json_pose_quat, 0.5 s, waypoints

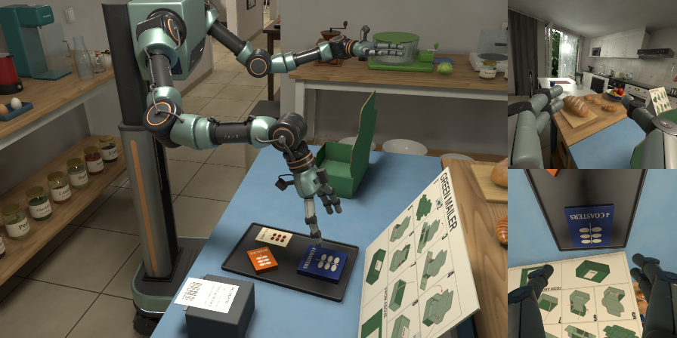R 545 -646 134, 38 -13 -91, 31 95 0, 115, tips 0 -67 146, 12 65 146, -12 65 147. L 788 74 347, 68 -72 10, -73 -68 8, 85, tips 0 52 146, 12 -50 147, -12 -51 147. Base. Camera 475 -1480 734, -10 87 -48, 100 10 -3
{"right": {"position": [0.545, -0.646, 0.134], "rotation": [0.204, 0.153, 0.966, -0.034], "gripper": 0.115, "thumb": [0.000, -0.067, 0.146], "index": [0.012, 0.065, 0.146], "middle": [-0.012, 0.065, 0.147]}, "left": {"position": [0.788, 0.074, 0.347], "rotation": [0.322, 0.628, -0.239, 0.667], "gripper": 0.085, "thumb": [0.000, 0.052, 0.146], "index": [0.012, -0.050, 0.147], "middle": [-0.012, -0.051, 0.147]}, "base": [0.000, 0.000, 0.000]}

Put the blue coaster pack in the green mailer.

{"right": {"position": [0.547, -0.646, 0.027], "rotation": [0.203, 0.150, 0.967, -0.032]}, "left": {"rotation": [0.322, 0.627, -0.239, 0.667], "gripper": 0.086, "index": [0.012, -0.051, 0.147]}}
